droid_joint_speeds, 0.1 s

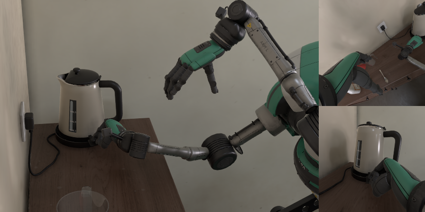R joints 66 7 -25 76 128 96 -79, 735 -305 42, 59 -45 -68, -11 -87 48, 0, tips 21 44 80, 17 49 125, 6 43 75, -10 40 66, -23 39 59. L joints 154 20 -82 79 95 -101 60, 521 17 356, 0 0 -100, -100 0 0, 96, tips 15 12 123, 21 -106 124, 4 -106 125, -13 -107 122, -28 -104 102. Torso joints 92. Camera 849 1132 893, -19 -87 -45, -98 20 4

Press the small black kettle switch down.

[0.10, -0.04, 0.02, 0.09, -0.03, 0.09, -0.17, 1.00, 0.000, 0.000, 0.000, 0.000, 0.000, 0.000, 0.000, 0.000, 0.000, 0.000, 0.000, 0.000, 0.000, 0.000, 0.000, 0.01, 0.03, 0.01, 0.04, 0.01, -0.01, 0.01, 0.00, 0.000, 0.000, 0.000, 0.000, 0.000, 0.000, 0.000, 0.000, 0.000, 0.000, 0.000, 0.000, 0.000, 0.000, 0.000, 0.001]
